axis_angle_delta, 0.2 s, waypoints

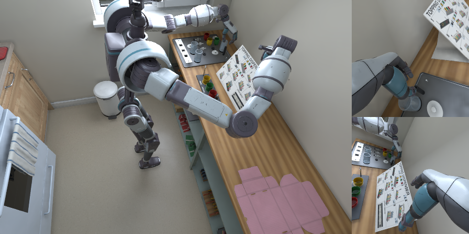R 724 -194 1230, 1 -1 -100, 64 77 0, 119, tips 21 -14 152, 30 130 154, 6 130 155. L 851 355 1002, 0 0 -100, -72 69 0, 31, tips 21 -32 153, 30 -84 155, 6 -84 155. Base. Camera -134 -870 2012, 24 51 -83, 94 -34 7

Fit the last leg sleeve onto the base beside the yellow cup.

right position: 0.0 0.0 0.0; thumb: 0.0 0.0 0.0; index: 0.0 0.0 0.0
left position: 0.2 0.2 -3.0; rotation: 0.93 -0.35 0.06 0.6; gripper: 3.1; thumb: 0.0 0.0 0.0; index: 0.0 0.0 0.0; middle: 0.0 0.0 0.0
base: 0.0 0.0 0.0
